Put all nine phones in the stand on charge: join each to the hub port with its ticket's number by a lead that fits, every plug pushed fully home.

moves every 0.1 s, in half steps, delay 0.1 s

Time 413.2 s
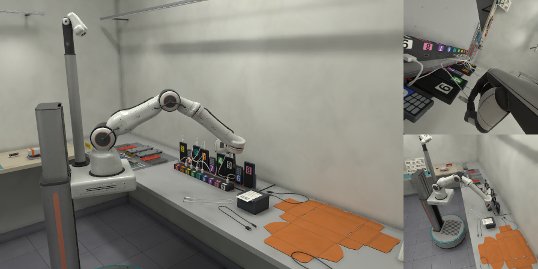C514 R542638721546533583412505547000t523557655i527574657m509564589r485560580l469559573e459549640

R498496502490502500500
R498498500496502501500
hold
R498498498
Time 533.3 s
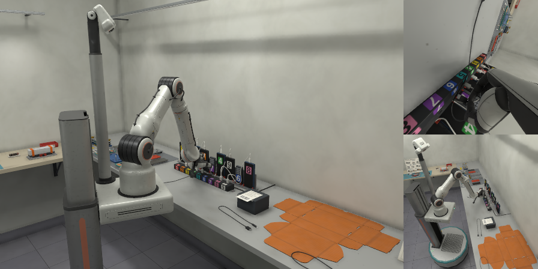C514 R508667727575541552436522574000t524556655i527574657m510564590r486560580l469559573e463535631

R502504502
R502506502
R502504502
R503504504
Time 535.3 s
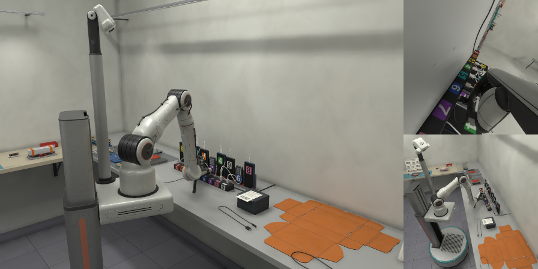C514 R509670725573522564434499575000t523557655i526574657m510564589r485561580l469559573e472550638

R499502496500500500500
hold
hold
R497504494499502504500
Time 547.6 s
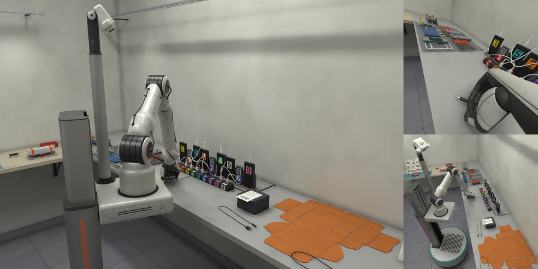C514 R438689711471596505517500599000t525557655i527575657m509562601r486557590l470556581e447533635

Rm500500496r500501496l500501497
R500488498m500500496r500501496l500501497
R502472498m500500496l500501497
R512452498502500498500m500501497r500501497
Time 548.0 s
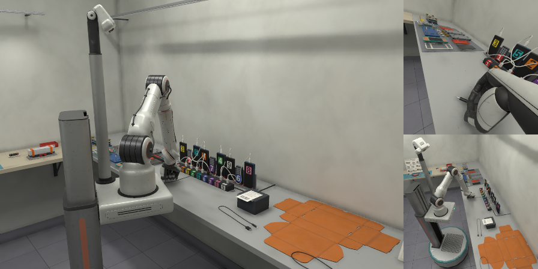C514 R438688711471596505517500599000t524557655i527575657m509562596r486559585l469558577e447533635

R526436496503496493500i501495498m500501497l500500498
R551434492506492487500t501505497i501494497m500501497r499501498
R582442491509488480500t501506497r499501498l500501498
R599454488510484476500i501494497
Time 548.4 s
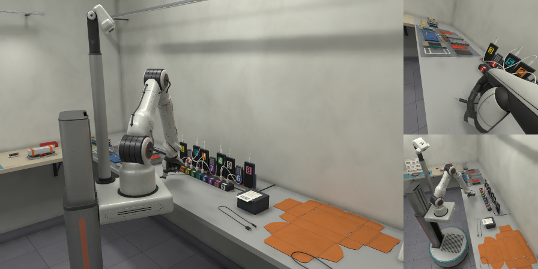C514 R445676710476597507514496599000t525556655i527575657m510563592r486559582l469558574e448525626

R606458489510482472500t501507497i501493496r500501499
R608462489509484470500t501508496
R608462489509484470500i502492495
R603464488507484468500t501509496i502491495
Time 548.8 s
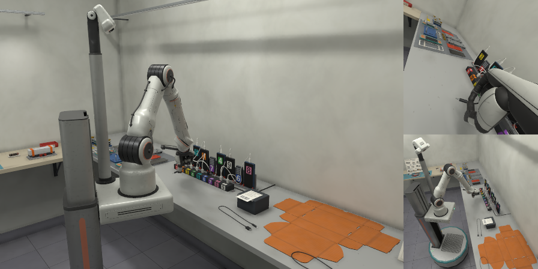C514 R468667709495599513500487599000t524556655i526575657m510563591r486560581l469559573e454520618

R605464487507486467500m500500499
R603464488507486467500t501509495r500501499
R606462489507484467500m500501499l501500499
R603464488505484467500
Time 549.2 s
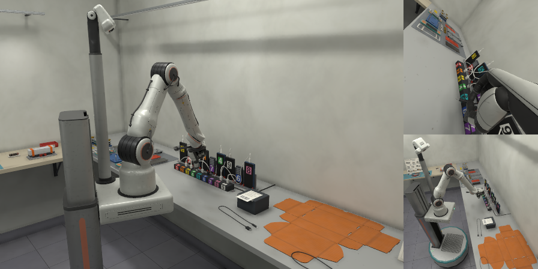C514 R492659707516597520485483597000t525557655i527575657m510563590r486561580l469559573e459518612

R603466488503486465500
R603464488503486465500
R601466488500484464500
R599466488500484464500
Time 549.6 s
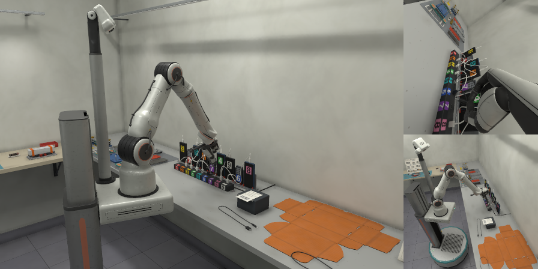C514 R516652705537589526469486594000t525557655i527575657m510564589r486561580l469559572e464518607

R599468488500484464500
R597470489500484464500
R596472491498484464500
R584484495497486470500
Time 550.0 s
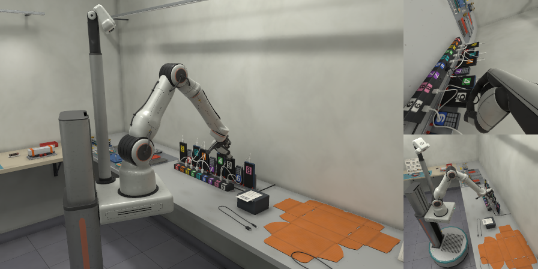C514 R539645704556576533454496589000t525557655i527575657m510564589r486561580l469559572e470519605

R569500499498490476500
R547510503499494484500
R523514504
R509510503
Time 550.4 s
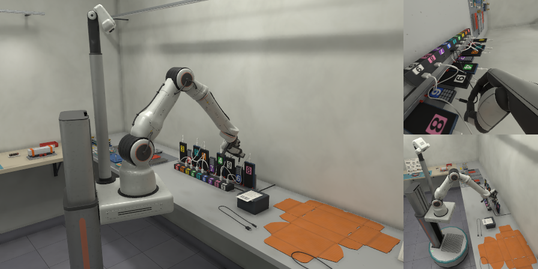C514 R555644704565566537446506584000t525557655i527575657m510564589r486561580l469559572e476524607

R502504502t501508496i501492495m500500499
R500502498t501505497i501494497r499500499
Rt501504498i501495498
R500498498m500500501r499500500
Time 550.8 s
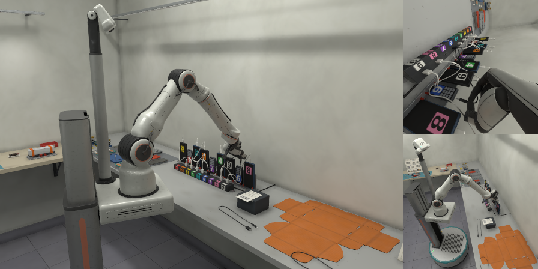C514 R557646705566566537446507584000t524556655i526575657m510564589r486561580l469559572e478525608

R500496498r500500501l500500501
hold
hold
R498498498
R497498507497500509500
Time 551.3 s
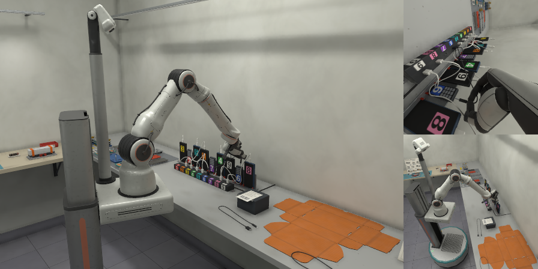C514 R557646705566566537447506584000t525556655i527574657m510564590r485561580l468559573e478525608

R496500513492500515500
R500502512494502511500t500505497
R503506508l501500500
R503506508r500500499
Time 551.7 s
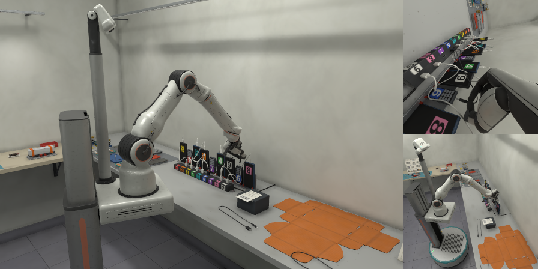C514 R556647707561571534447506584000t525556655i527574657m510564590r485561580l468559573e478527609

R503504508
R503500506
R501500504
R500498502
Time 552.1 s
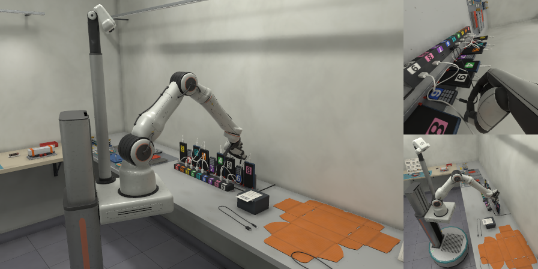C514 R557648709561572534447506585000t525556655i527574657m510564590r486561580l469559573e479528611

R500498500502498500500
R495498495509498493500
R492500487516498485500
R489500483520500483500i501495497
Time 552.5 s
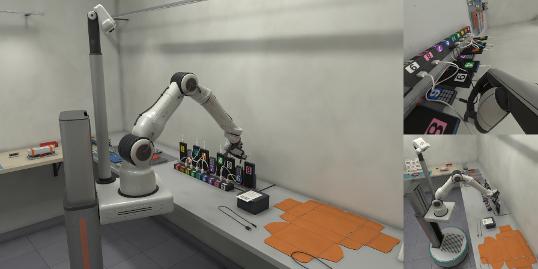C514 R557648710562569536446504584000t524556655i527574657m510564590r486561580l469559573e480529611

R491502483522500482500t501506497
R493502483522498482500t501507497i501494496
R493504481520498483500t501508496i501493496
R490506485519500479500t501509495i501492495l501500499
